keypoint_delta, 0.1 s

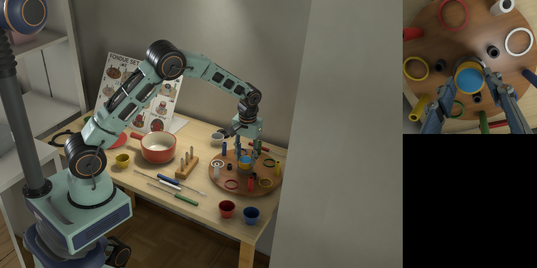R 179 920 1217, 4 100 7, -85 0 53, 50. Base. Camera 997, 1 56 83, 100 -1 0

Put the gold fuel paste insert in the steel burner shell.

R504505508487500495502500486 B500500500
